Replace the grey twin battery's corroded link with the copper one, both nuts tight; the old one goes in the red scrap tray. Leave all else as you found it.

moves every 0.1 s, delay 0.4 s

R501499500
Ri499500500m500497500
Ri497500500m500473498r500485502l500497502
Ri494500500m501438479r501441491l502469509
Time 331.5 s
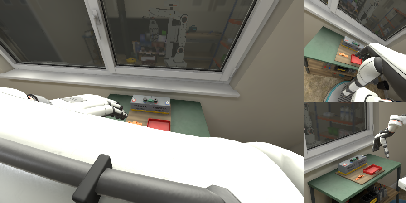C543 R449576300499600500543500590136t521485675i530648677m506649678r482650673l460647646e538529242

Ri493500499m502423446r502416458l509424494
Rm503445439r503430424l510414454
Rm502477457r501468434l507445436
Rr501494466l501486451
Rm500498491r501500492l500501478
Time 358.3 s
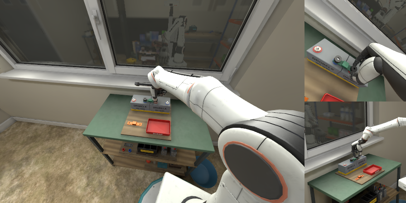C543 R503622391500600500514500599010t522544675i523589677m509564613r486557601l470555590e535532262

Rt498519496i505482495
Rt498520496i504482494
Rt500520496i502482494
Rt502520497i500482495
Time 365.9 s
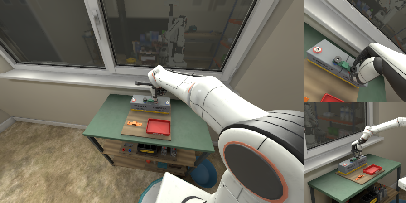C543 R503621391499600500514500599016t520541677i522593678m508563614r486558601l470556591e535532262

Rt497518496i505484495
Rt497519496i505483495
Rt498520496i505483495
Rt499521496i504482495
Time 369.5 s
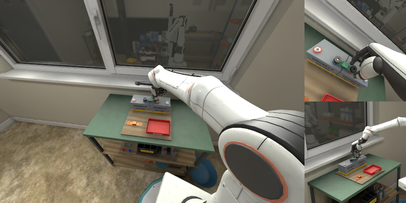C543 R503621391499600500514500599009t506546678i536590678m508563614r486558601l470556591e535532262

Rt498518496i502482496
Rt498517496i503484496
Rt498518496i504484495
Rt498518496i505484495
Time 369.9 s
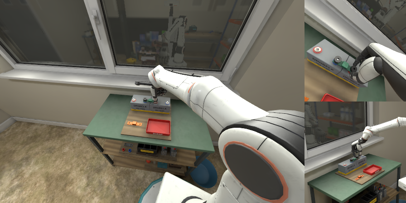C543 R503621391499600500514500599011t520544677i522590677m508563614r486558601l470556591e535532262

Rt498519496i505483495
Rt499520496i505483495
Rt500521497i503482495
Rt502521497i502482495
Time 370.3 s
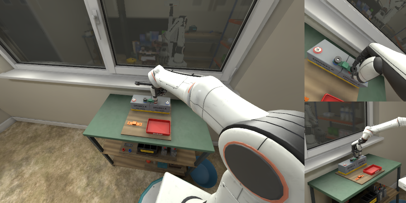C543 R503621391499600500514500599009t516545677i525588678m508563614r486558601l470556591e535532262

Rt504521497i500482495
Rt496503500i504498500
Rt496500500i504501500
Rt495498500i505504500
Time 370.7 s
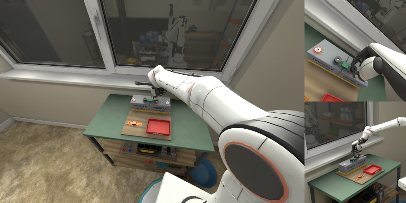C543 R503621391499600500514500599003t508549677i534584678m508563614r486558601l470556591e535532262

Rt498497500i502505500
Rt505493500i496509501
Rt514491500i488510501
Rt518491500i483508500
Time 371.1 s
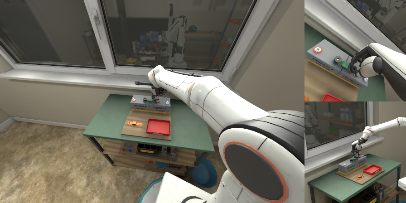C543 R503621391500600500514500599000t502551678i539582678m508563614r486558601l470556591e535532262

Rt514496499i486503499
Rt508505498i493494498
Rt504515497i500485497
Rt503519496i502482496
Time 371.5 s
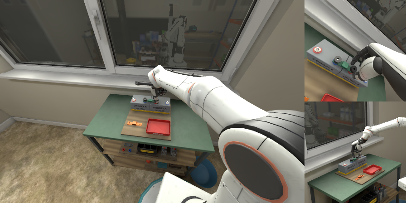C543 R503621391499600500514500599013t510544678i532592679m508563614r486558601l470556591e535532262

Rt498517496i502484496
Rt497517496i503484496
Rt497518495i504484495
Rt497519496i505483495
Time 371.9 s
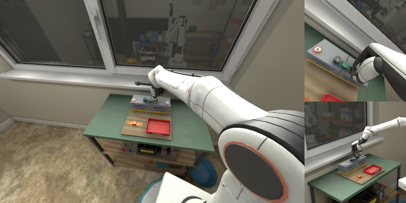C543 R503621391499600500514500599010t520544677i523589678m508563614r486558601l470556591e535532262

Rt497520496i505483495
Rt498522496i505482495
Rt500522496i504481495
Rt502522497i502481495
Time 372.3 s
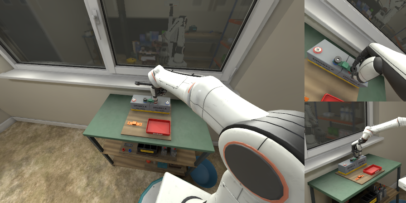C543 R503621391499600500514500599009t516545677i525588678m508563614r486558601l470556591e535532262

Rt504521497i499482495
Rt496503500i503500500
Rt495500500i504503500
Rt497497500i504504500
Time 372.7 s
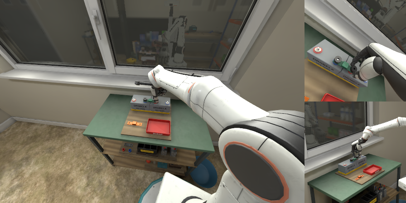C543 R503621391499600500514500599003t507549677i535584678m508563614r486558601l470556591e535532262

Rt502495500i499507500
Rt510492500i491510501
Rt517490500i484510500
Rt517492500i485506500
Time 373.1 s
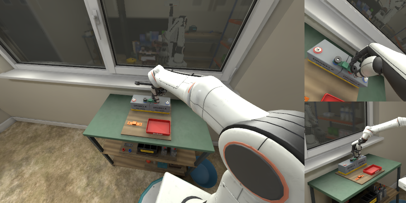C543 R503621391500600500514500599001t500550678i540582678m508564614r486558601l470556591e535532262

Rt511501499i491498499
Rt505512498i497488498
Rt503519496i501482496
Rt498518496i502483496
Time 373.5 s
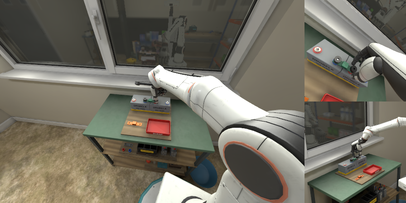C543 R503621391499600500514500599015t514542678i528593678m508563614r486558601l470556591e535532262

Rt497517496i503483496
Rt496517495i504483495
Rt497519496i505483495
Rt497520495i505483494
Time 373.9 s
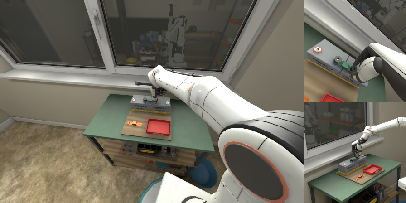C543 R503621391499600500514500599010t521545677i522589678m508563614r486558601l470556591e535532262

Rt498521496i505482495
Rt500522496i504482495
Rt502523497i502481495
Rt504522497
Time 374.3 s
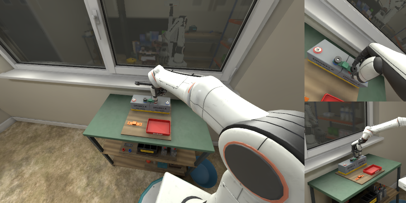C543 R503621391499600500514500599009t514545677i527588678m508563614r486558601l470556591e535532262

Rt497504500i503499500
Rt496500500i504502500
Rt496498500i505504500
Rt500497500i502506501
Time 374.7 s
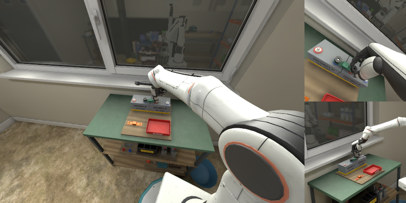C543 R503621391499600500514500599001t505551677i536582678m508563614r486558601l470556591e535532262

Rt507493500i494509501
Rt515491500i486510500
Rt517491500i483507500
Rt513497499i488501499
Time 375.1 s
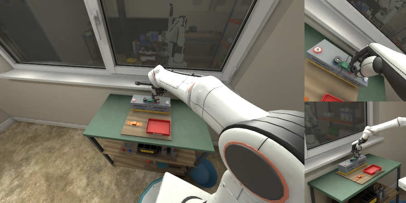C543 R503621391499600500514500599002t500550677i541583678m508564614r486558601l470556591e535532262

Rt507507498i495492498
Rt503516496i500484496
Rt502519496i502482496
Rt498517496i503483496
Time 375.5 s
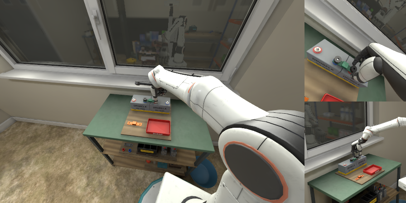C543 R503621391499600500514500599016t517541678i525594679m508563614r486558601l470556591e535532262

hold
Rt497517495
Ri503483495
Rt499518496i504483495
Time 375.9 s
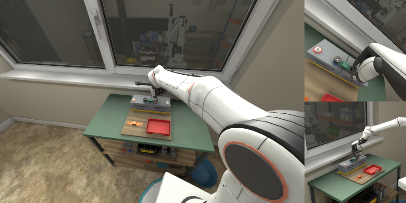C543 R503621391499600500514500599010t521545677i522589678m508563614r486558601l470556591e535532262

Rt499518496
Rt500519496i503483495
hold
hold
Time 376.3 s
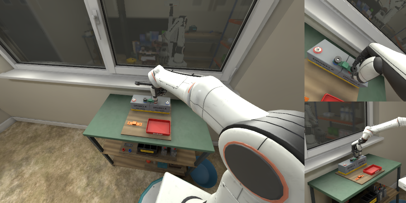C543 R503621391499600500514500599009t516545677i524589678m508563614r486558601l470556591e535532262

Rt500499500i502502500
Rt499496500i503505500
Rt499496500i501505500
Rt502497500i498504500
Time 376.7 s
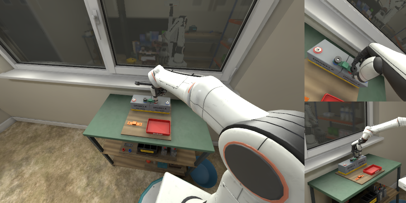C543 R503621391499600500514500599008t512546677i529587678m508563614r486558601l470556591e535532262

Rt506497500i494503500
Rt508498500i492502500
Rt507500500i493500500
Rt504506499i497494499
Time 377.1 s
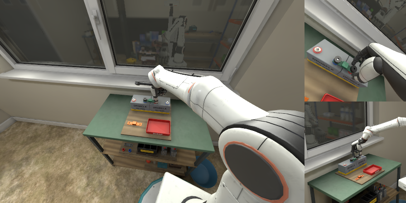C543 R503621391499600500514500599014t511542677i531592678m508563614r486558601l470556591e535532262

Rt503514497i500486497
Rt502519496i502482496
Rt498517496i502483496
Ri503484496
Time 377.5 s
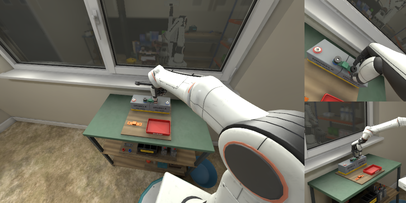C543 R503621391499600500514500599017t519541677i522594678m508563614r486558601l470556591e535532262

hold
hold
hold
hold
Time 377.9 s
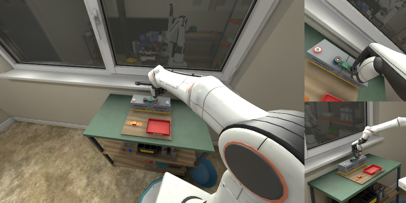C543 R503621391499600500514500599009t518545677i522588678m508563614r486558601l470556591e535532262

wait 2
Rt501516496
Rt505515497i501487496
Rt504506498i501496498
Rt503496500i501505500
Rt501495500i500506500
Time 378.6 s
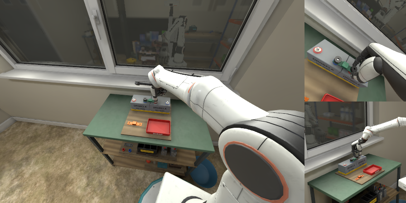C543 R503621391499600500514500599009t516545677i523588678m508563614r486558601l470556591e535532262

hold
Rt501497500i499503500
Rt502499500i499501500
Ri498501500
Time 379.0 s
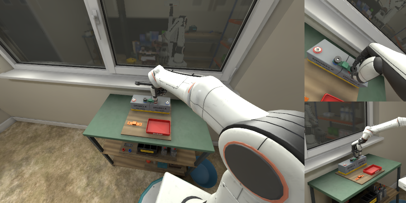C543 R503621391499600500514500599011t519544677i524590678m508563614r486558601l470556591e535532262

Rt500499500i499500500m500500498r500500499
Rt501499500i499500500m500499497r500500494l500499496
Rm500499497r500500493l500499493
Ri499500500m500499497
R500498499m500499497
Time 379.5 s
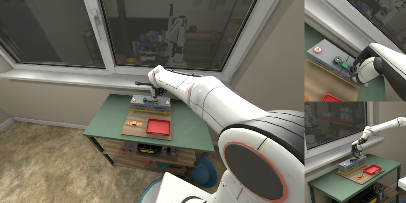C543 R503621391499600500514500599018t520540677i522595678m508563614r486558601l470556591e535532262

Rt500505499i499498500m500499495
R501498500t500507499i500496500
Rt500506500i500496500
Rt501500500i500496500
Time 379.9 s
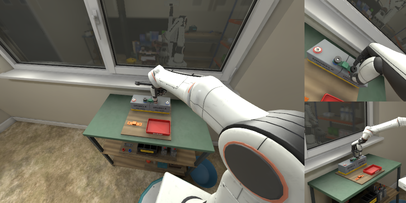C543 R503621391499600500514500599018t521539677i522594678m509563610r486558594l469555585e535532262

Rt500498500i500496500
R500499499t500502500i500499500
Rt500509498i500495498m500500498r499500498l501501499
Rt501515496i501490497m500499495r499500496l501501496
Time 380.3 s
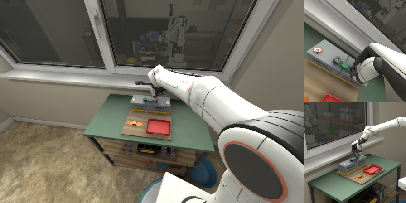C543 R503621391499600500514500599012t521543677i522590678m509562606r486557594l469555585e535532263

Rt501517496i502486496r500500496
Rt501515496m500500495r500500496l501501496
Rm500500495r500500496l501501496
R501497499r500500496
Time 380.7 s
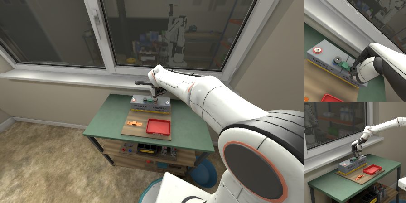C543 R503620391499600500514500599010t521544677i522589678m509562605r486558593l470556584e535532263

R501496499m500500496r500501496l500501497
Rm500500496r500501496l500501497
hold
Rm500500496r500501496l500501497
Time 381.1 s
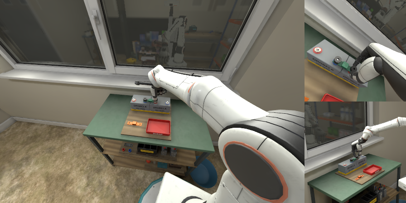C543 R503620391499600500514500599009t521545677i522588678m509562598r486557588l470557578e535532262

hold
Rm500501497r499501497l500501498
hold
Rm500502498r499502499
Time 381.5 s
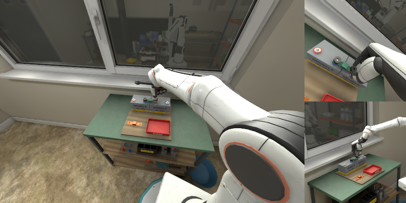C543 R503620391499600500514500599009t521545676i522589678m509562594r486558583l470558575e535532262

hold
R500497499
R500492499
R503488499
R516489497
R528495496
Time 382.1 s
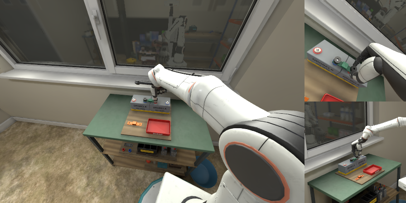C543 R503620391499600500514500599010t521545676i522589678m509564590r485560580l469559573e535532262

R528508496
R520520496
R510521497
R503513498t501511497i502489497r500501499
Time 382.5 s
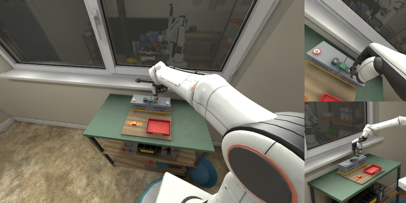C543 R506616391500600500514500599010t521545676i522589678m509564589r485560580l469559573e536532261

R501505499t500504499i500496499r500500499
R501502499t500499500i500501500r500499500
Rt500499500r500499500
Rt500498500i500502500
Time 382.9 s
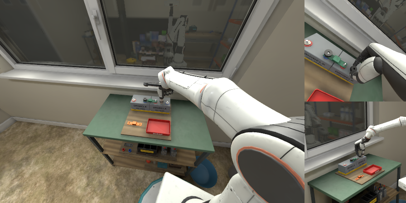C543 R514623389499600500514500599010t521545676i522589678m509564589r485560580l469559573e538531259

Rt500498500i500502500r500501500
Rt500494500i500506500m500499502r500500502l500499502
Rt500494500i499507500m500501505r500497504
Ri499508500m500500507r500498508l501497507
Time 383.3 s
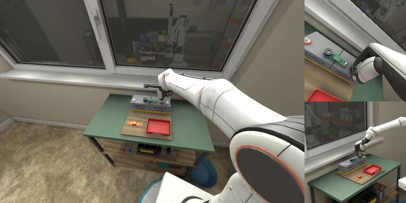C543 R514624390499600500514500599012t521543677i522590678m509564589r486560580l469559573e538531260

Rm500499505r500499506l501499504
R500496499m500498509r500500504l502497505
R500491499i500499500r500500503l501498504
R501485499i500497500m499499507r500500503l501498504
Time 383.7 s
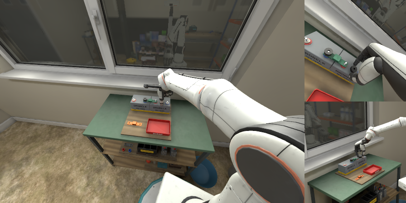C543 R514624389499600500514500599022t521537677i521596678m509564593r486558583l469558574e538531260

R501482499m499500503r500500503
R494481500m500500502r500500503l500500502
R485480501r500500503l500501502
R472484503
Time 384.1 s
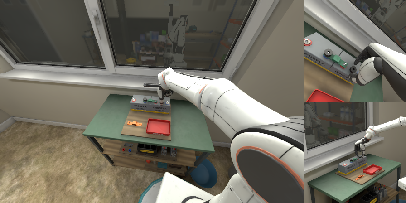C543 R514622389499600500514500599023t521536677i521600678m509562602r486557590l470555581e538531259

R460490505i500499500
R454497505
R453499505
R460502504
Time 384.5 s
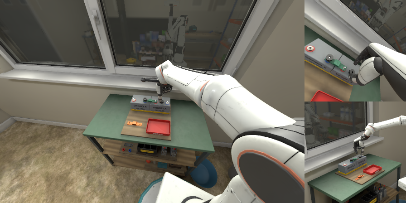C543 R510614390499600500514500599022t521536677i521598678m509561604r486558593l470555584e538531258

R468504503
R481505501
R494502500
R501500499
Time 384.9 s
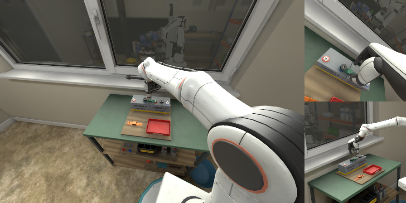C543 R490613393500600500514500599022t521536677i521598678m509561605r486558594l470555585e532533265

hold
R501499499500500500500
hold
Rt501501500i500499500
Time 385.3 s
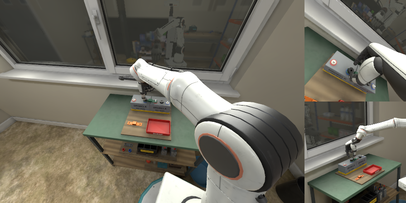C543 R484615394500600500514500599022t521536677i521598678m509561605r486558594l470555585e529535269

R501502499t500503499i500497499
R501505500t500501500i500499500
R501509500t500503500i500497500
R501512499t501507499i501492499m500500497r500500497l500501497
R501511498t500499500i500499500m500500499r500499500l501500499
R501508499t500499500i499500500m499500502l500500501
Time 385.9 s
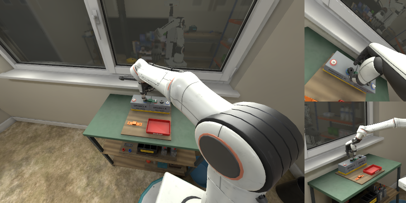C543 R484615394500600500514500599021t521537676i521597678m509561605r486558594l470555585e529535269

R501505499t499502501i499498501
R501503499t500503500l500500501
Rt500504500i500495500
Rt501500500i500496500
